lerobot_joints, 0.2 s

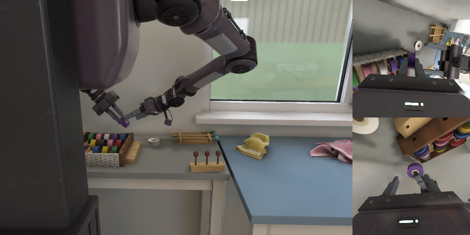R joints 59 43 -90 78 -20 28 68, 564 -45 127, 20 86 -46, -89 36 29, 68. L joints 79 28 -109 71 -33 27 -39, 560 8 115, -1 -67 -74, -1 -74 67, 17. Torso joints 800. Camera -468 -228 411, 96 0 -27, 0 -100 1
{"right_j1.pos": 59.2, "right_j2.pos": 42.8, "right_j3.pos": -89.7, "right_j4.pos": 78.1, "right_j5.pos": -19.6, "right_j6.pos": 27.8, "right_j7.pos": 68.1, "right_grip.pos": 62, "left_j1.pos": 78.8, "left_j2.pos": 27.8, "left_j3.pos": -108.8, "left_j4.pos": 71.5, "left_j5.pos": -32.5, "left_j6.pos": 27.1, "left_j7.pos": -38.9, "left_grip.pos": 16, "t1.pos": 799.6}

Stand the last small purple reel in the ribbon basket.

{"right_j1.pos": 65.6, "right_j2.pos": 42.0, "right_j3.pos": -94.2, "right_j4.pos": 77.7, "right_j5.pos": -27.0, "right_j6.pos": 25.9, "right_j7.pos": 65.3, "right_grip.pos": 62, "left_j1.pos": 82.7, "left_j2.pos": 29.7, "left_j3.pos": -112.2, "left_j4.pos": 77.3, "left_j5.pos": -34.3, "left_j6.pos": 23.1, "left_j7.pos": -36.5, "left_grip.pos": 0, "t1.pos": 798.9}
